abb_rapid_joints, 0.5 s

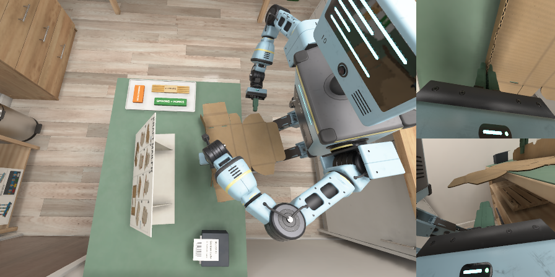R joints 26 72 -69 123 13 33 -171, 224 -145 810, 26 96 -4, 97 -26 1, 0. L joints 124 27 -109 93 -84 75 -26, 525 126 894, 0 0 -100, -100 0 0, 2. Torso joints 415. Base. Camera 607 261 1770, -9 -27 -96, -99 15 5
T_ROB_R: MoveAbsJ [25.7,72.1,-68.8,123.1,12.7,33.4,-170.8], vmax, fine, tool0;
T_ROB_R: g_MoveTo 0.0;
T_ROB_L: MoveAbsJ [123.6,27.4,-108.6,93.3,-83.6,74.7,-26.2], vmax, fine, tool0;
T_ROB_L: g_MoveTo 2.5;
Set_torso [414.8];
Set_base [0.0,0.0,0.0];

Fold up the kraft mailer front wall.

T_ROB_R: MoveAbsJ [25.8,72.2,-68.9,123.2,12.7,33.3,-170.8], vmax, fine, tool0;
T_ROB_L: MoveAbsJ [123.5,27.4,-108.7,93.3,-83.7,74.6,-26.2], vmax, fine, tool0;
T_ROB_L: g_MoveTo 34.5;
